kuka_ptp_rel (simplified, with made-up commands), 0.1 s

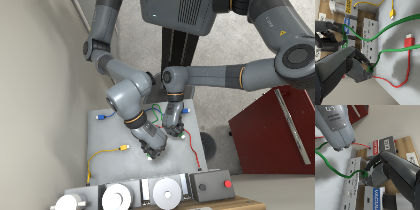R joints 44 18 -38 104 40 -73 -34, 601 68 210, 49 -2 -87, 7 100 1, 6, tips 16 31 123, 25 62 124, 6 45 64, -14 43 57. L joints 95 49 -126 133 22 -91 98, 485 141 115, 26 59 -76, -96 26 -13, 6, tips 14 -31 124, 25 -62 126, 6 -45 63, -14 -43 57. Torso joints 749. Base. Camera 656 113 792, -35 -12 -93, -32 95 -1

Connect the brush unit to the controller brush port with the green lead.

R: PTP_REL {A1 -0.01, A2 -0.21, A3 0.03, A4 -0.12, A5 1.53, A6 2.38, A7 -3.04}
R: GRIP(0.0)
L: GRIP(0.0)
